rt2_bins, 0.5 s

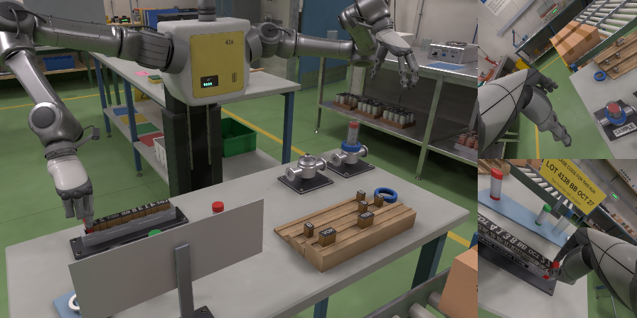R 508 -582 69, 5 -1 -100, 100 -4 5, 4, tips 16 35 134, 17 64 135, 7 48 68, -11 47 60. L 598 310 273, 0 0 -100, -100 0 0, 104, tips 9 10 133, 25 -112 135, 7 -113 135, -11 -113 131. Base. Camera 1262 -680 548, -75 50 -44, 56 83 -1

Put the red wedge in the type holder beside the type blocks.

0 128 127 120 128 128 128 255 128 129 128 128 128 128 128 128 128 128 128 128 128 128 128 128 128 128 0 128 128 128 128 128 128 128 128 128 128 128 128 128 128 128
